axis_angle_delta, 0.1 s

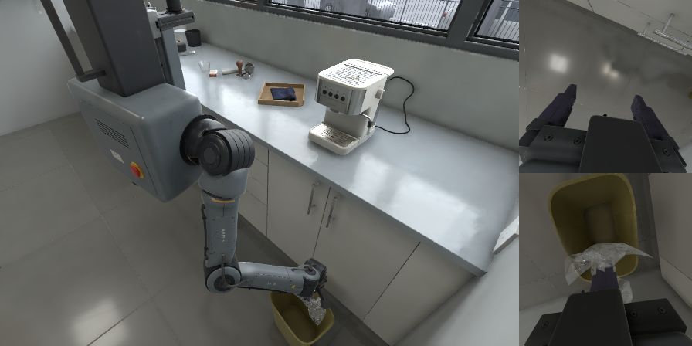R 171 -481 396, 2 -2 -100, 94 -35 2, 2. L 363 419 586, 0 0 -100, 0 -100 0, 94. Base. Camera -286 -592 1446, 59 45 -67, 60 -80 -1

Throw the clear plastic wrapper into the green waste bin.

right position: -0.2 1.6 -4.4; rotation: 0.30 0.22 0.93 2.7; gripper: 0.0
left position: 0.0 -0.1 0.0
base: 0.0 0.0 0.0
